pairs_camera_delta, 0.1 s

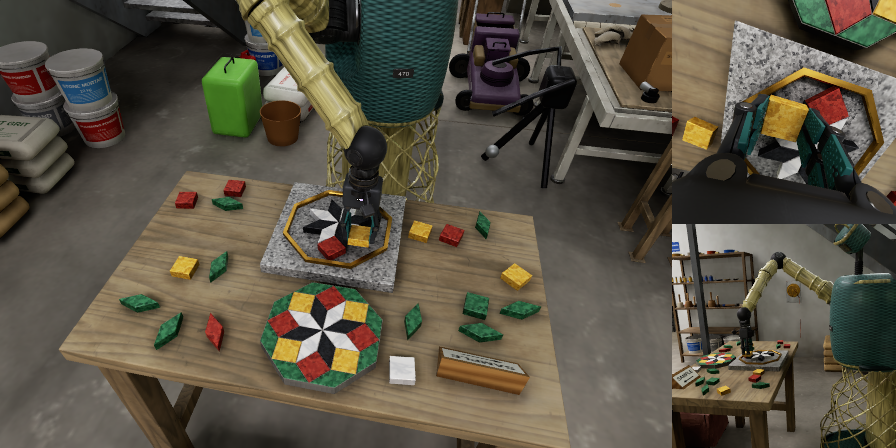R 57 14 1081, -1 72 69, -98 -14 13, 49. Base. Camera 852, 1 -72 -69

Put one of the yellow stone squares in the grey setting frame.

position x=+0 y=+3 z=+2 grip=-10 | base forward=+0 left=+0 turn_left=+0.0
